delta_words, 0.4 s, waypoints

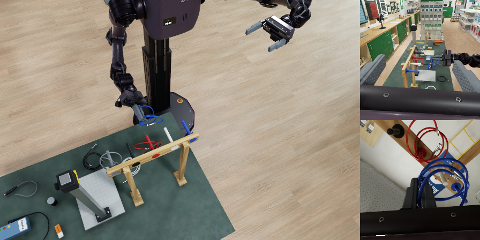R -111 958 554, 44 0 -90, 60 75 29, 5. L 335 701 757, -82 7 -56, -56 12 82, 110. Base. Camera 2174, 4 87 50, 100 -5 0

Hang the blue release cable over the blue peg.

R right 114 down 1 away 41 tipaway 1 tipright 2 open 1 L right 1 away 1 tipaway 0 B500500500
